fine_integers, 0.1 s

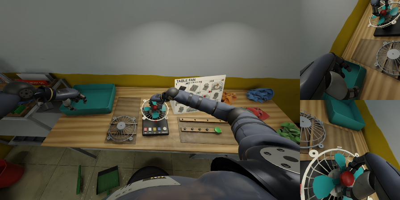R 541 -143 146, 0 -2 -100, 76 65 -1, 36, tips 15 21 124, 24 72 125, 7 72 125, -9 40 66, -22 39 59. L 531 298 304, 6 6 -100, -68 74 0, 26, tips 15 -19 124, 15 -76 125, 6 -44 74, -10 -40 66, -21 -39 60. Camera 125 -16 751, 62 -13 -77, -21 -98 0
54125,-14298,14557,13027,28513,-255,3586,1519,2125,12412,2393,7217,12529,666,7204,12543,-949,4009,6584,-2166,3944,5925,53112,29847,30400,-11152,28537,467,2596,1539,-1866,12404,1545,-7552,12535,582,-4370,7412,-984,-4041,6609,-2112,-3885,5979

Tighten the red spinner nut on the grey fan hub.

54099,-14300,14560,13027,28514,-254,1724,1672,4265,11858,2288,6132,12286,566,6287,12187,-949,4009,6285,-2066,3944,5725,53103,29805,30419,-11160,28531,468,2618,1533,-1885,12402,1543,-7557,12529,580,-4380,7433,-988,-4050,6614,-2087,-3877,5978
